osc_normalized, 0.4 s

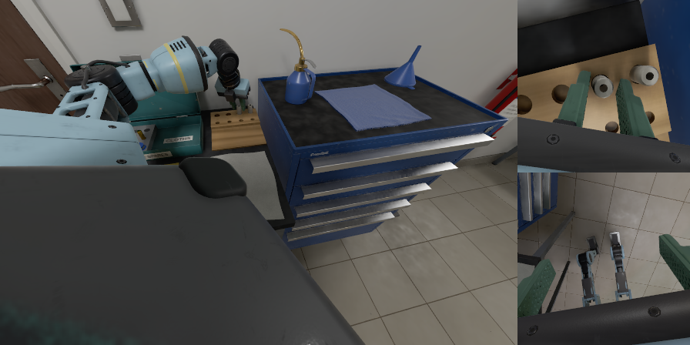R 499 -117 346, 1 0 -100, 0 -100 0, 110. L 494 645 47, 31 25 -92, 63 -77 0, 29. Base. Head 54 49. Camera 177 64 394, 38 54 -75, 81 -58 0

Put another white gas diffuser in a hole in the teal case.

[0.000, 0.000, 0.000, 0.000, 0.000, 0.000, -1.00, -0.001, -0.001, -0.015, 0.000, 0.000, 0.000, 0.48, 0.000, 0.000, 0.000, 0.000, 0.000]
